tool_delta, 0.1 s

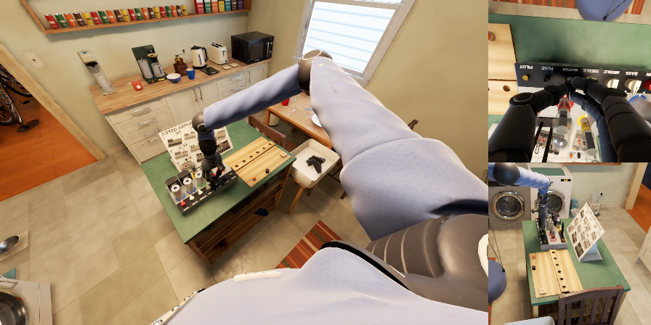R -155 743 531, 0 100 0, -77 0 -64, 5, tips 0 -15 176, 15 13 178, -15 12 178. Base. Head -17 49. Camera 1716, 1 76 65, 100 -1 0

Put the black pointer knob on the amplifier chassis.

R500500512500500500495t500521490i500483492m500484493 B500500500
